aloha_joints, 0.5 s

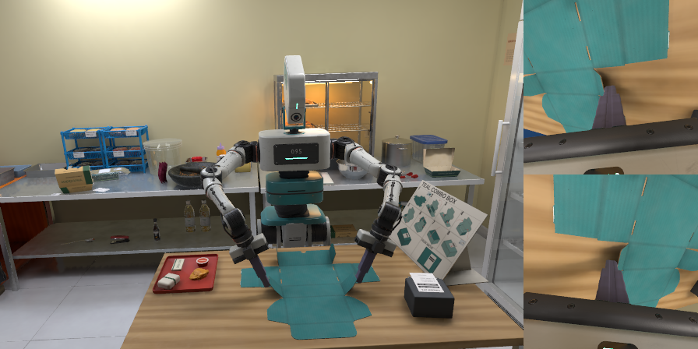R joints 81 28 -95 51 111 -65 16, 627 -169 46, 8 39 -92, -3 92 39, 0. L joints 76 26 -83 50 100 -70 17, 629 159 46, 8 -39 -92, 4 92 -39, 0. Torso joints 387. Base. Camera 1769 -197 768, -96 2 -27, 3 100 -3
[1.327, 0.456, -1.441, 0.865, 1.750, -1.226, 0.294, 0.00, 1.417, 0.487, -1.661, 0.892, 1.933, -1.139, 0.281, 0.00, 0.387, 0.000, 0.000, 0.000]

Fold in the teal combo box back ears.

[1.391, 0.339, -1.534, 0.916, 1.710, -1.199, 0.496, 0.00, 1.476, 0.357, -1.724, 0.934, 1.874, -1.123, 0.489, 0.00, 0.385, 0.000, 0.000, 0.000]
